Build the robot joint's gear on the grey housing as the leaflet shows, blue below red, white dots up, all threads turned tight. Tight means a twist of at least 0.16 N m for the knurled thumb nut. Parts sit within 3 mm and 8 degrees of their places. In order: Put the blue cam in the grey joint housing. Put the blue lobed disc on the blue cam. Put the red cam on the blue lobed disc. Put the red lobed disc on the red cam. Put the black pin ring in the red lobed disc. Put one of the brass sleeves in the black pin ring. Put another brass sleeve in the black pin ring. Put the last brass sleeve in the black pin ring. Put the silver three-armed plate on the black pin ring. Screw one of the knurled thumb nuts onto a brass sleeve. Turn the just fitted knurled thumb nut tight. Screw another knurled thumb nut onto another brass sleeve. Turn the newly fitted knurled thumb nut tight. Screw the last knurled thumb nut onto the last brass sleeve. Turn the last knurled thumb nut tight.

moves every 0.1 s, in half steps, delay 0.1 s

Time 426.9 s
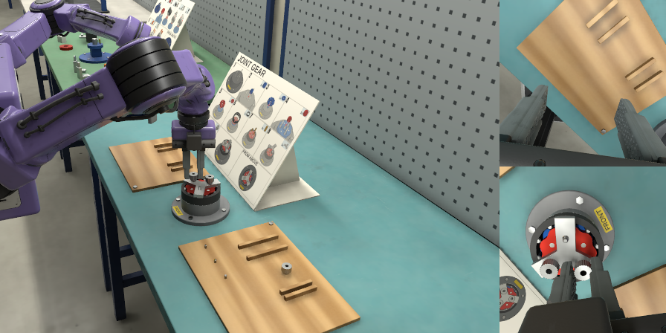C529 R475641489500600500400500497020e467555412 L433629541500600500592500461076e365575590

R500502502500674500500
R500502502500674500500
R500502502500676500500
R502502502500674500500
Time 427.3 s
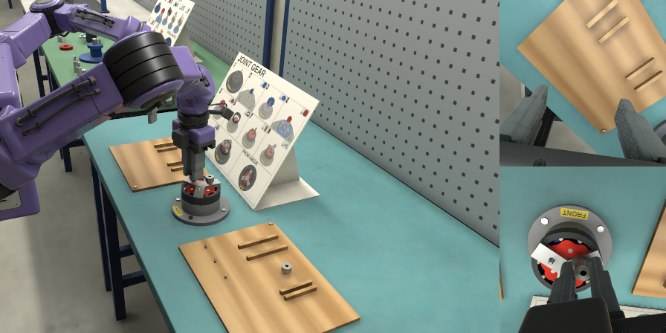C529 R475641489499600500436500576020e466553412 L433629541500600500592500461076e365576590

R502502502500674500500
R502502502500674500500e487484509
R502502500500674500500
R502502500500674500500
